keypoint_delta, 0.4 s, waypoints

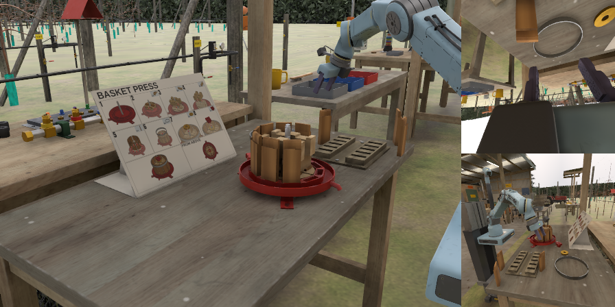R 327 247 1403, -28 91 30, -73 0 -68, 58. Base. Camera 1256, 0 32 95, 100 1 0

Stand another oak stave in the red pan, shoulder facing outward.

R517551524529498505506498536 B500500500
